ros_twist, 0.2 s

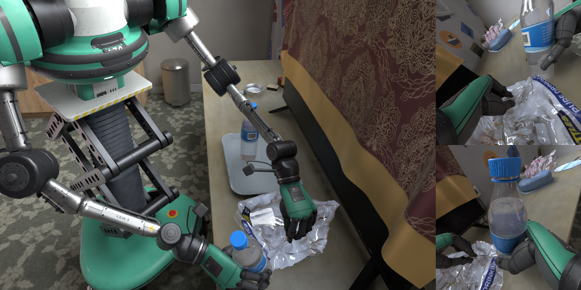R 612 -23 64, 34 81 -48, 92 -39 -1, 50, tips 22 15 124, 23 78 125, 5 81 126, -12 79 122, -27 77 109. L 628 107 56, 13 -9 -99, -84 53 -15, 0, tips 19 -45 124, 23 -57 128, 5 -50 126, -12 -47 122, -28 -49 109. Camera 789 -371 695, -53 61 -60, 76 65 0

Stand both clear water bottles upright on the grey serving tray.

right_twist: {linear: {x: 0.000, y: 0.000, z: 0.000}, angular: {x: 0.00, y: 0.00, z: 0.00}}
right_gripper: {position: 0.035}
right_thumb: {thumb_x: 0.000, thumb_y: 0.000, thumb_z: 0.000}
right_index: {index_x: 0.000, index_y: 0.000, index_z: 0.000}
right_middle: {middle_x: 0.000, middle_y: 0.000, middle_z: 0.000}
right_ring: {ring_x: 0.000, ring_y: 0.000, ring_z: 0.000}
right_little: {little_x: 0.000, little_y: 0.000, little_z: 0.000}
left_twist: {linear: {x: 0.000, y: 0.000, z: 0.000}, angular: {x: 0.00, y: 0.00, z: 0.00}}
left_gripper: {position: 0.000}
left_thumb: {thumb_x: 0.000, thumb_y: 0.000, thumb_z: 0.000}
left_index: {index_x: 0.000, index_y: 0.000, index_z: 0.000}
left_middle: {middle_x: 0.000, middle_y: 0.000, middle_z: 0.000}
left_ring: {ring_x: 0.000, ring_y: 0.000, ring_z: 0.000}
left_little: {little_x: 0.000, little_y: 0.000, little_z: 0.000}
